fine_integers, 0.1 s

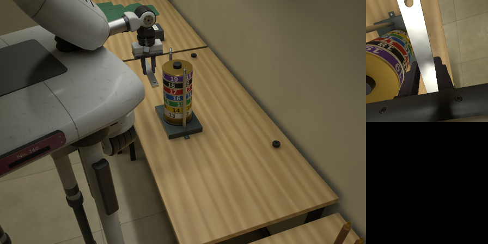R 573 291 306, 0 -1 -100, -92 39 0, 25. Base. Camera -82 -696 1034, 49 58 -65, 76 -64 0
57286,29080,30646,17376,-26090,85,2531,0,0,0

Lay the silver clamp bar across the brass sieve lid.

60692,26604,34646,17717,-25861,87,0,2,0,0
